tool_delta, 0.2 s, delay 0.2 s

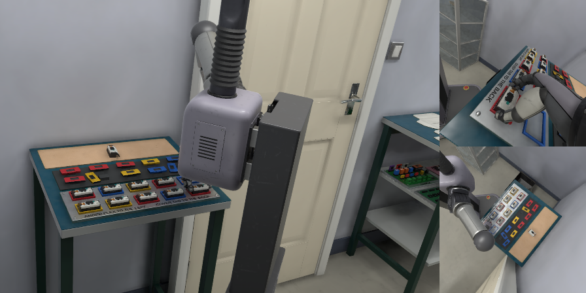R 38 746 1318, 17 93 -31, -88 0 -48, 55, tips 12 5 104, 20 73 106, 6 73 105, -8 36 46. Base. Camera 1626, 6 41 91, 99 -13 0

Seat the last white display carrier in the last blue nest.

R503503478499500502516t500492500i500507500m500508501r500497505 B500500500
